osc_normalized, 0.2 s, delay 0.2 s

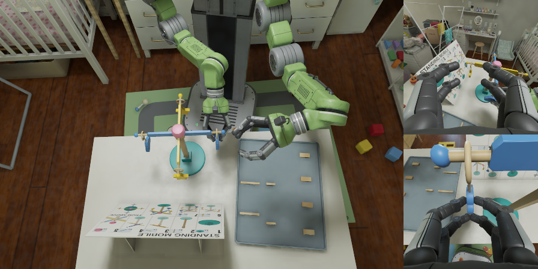R 511 87 177, 69 15 -71, 21 -98 0, 9, tips 18 -13 147, 18 12 147, -18 5 144, -18 -8 144. L 613 180 397, 38 -87 -31, -91 -42 5, 42, tips 19 29 147, 18 -29 147, -18 -29 147, -18 29 147. Base. Camera 940 186 1201, -38 -14 -91, -20 98 -7

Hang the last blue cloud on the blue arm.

[0.000, 0.000, 0.000, 0.000, 0.000, 0.000, 0.58, 0.000, -0.052, 0.003, 0.000, 0.059, 0.004, 0.000, 0.077, 0.013, 0.000, -0.061, 0.013, 0.000, 0.000, 0.000, 0.000, 0.000, 0.000, 0.33, 0.000, 0.000, 0.000, 0.000, 0.000, 0.000, 0.000, 0.000, 0.000, 0.000, 0.000, 0.000, 0.000, 0.000, 0.000]
